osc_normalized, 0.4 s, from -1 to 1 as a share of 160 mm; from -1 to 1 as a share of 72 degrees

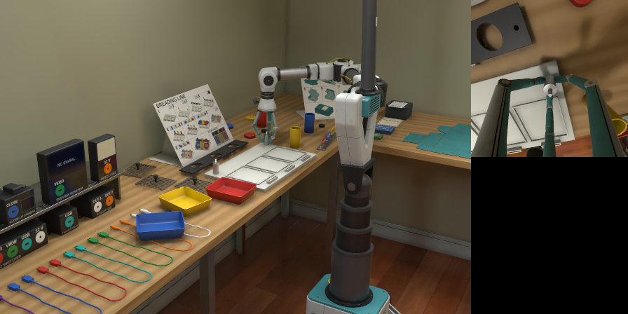R 553 -270 896, 0 0 -100, -73 -69 0, 20, tips 0 -16 198, 15 8 199, -14 9 199. Base. Camera -685 2014 1794, 49 -80 -35, -85 -53 0

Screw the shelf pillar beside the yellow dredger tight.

[-0.002, 0.001, -0.002, 0.000, -0.004, -0.698, 0.94, 0.000, 0.000, 0.000, -0.003, 0.006, 0.001, 0.000, 0.000, 0.000, 0.000, 0.000, 0.000]
